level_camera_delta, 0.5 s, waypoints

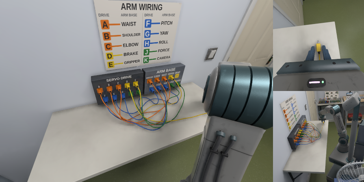R 474 436 450, 48 87 14, 31 -2 -95, 26. Base. Head 6 36. Camera 464, 0 58 81, 100 0 0

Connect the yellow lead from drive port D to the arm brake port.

R501510500 B500500500
